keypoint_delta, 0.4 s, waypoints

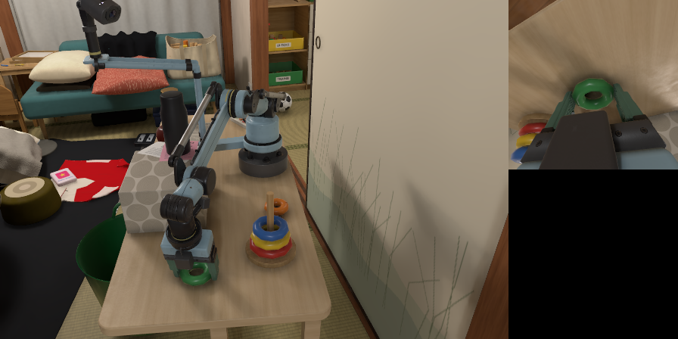R -145 640 673, 4 97 26, -99 0 14, 73. Camera 1308, -1 50 87, 100 3 0

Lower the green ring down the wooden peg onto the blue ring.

R505444502491501502510501499
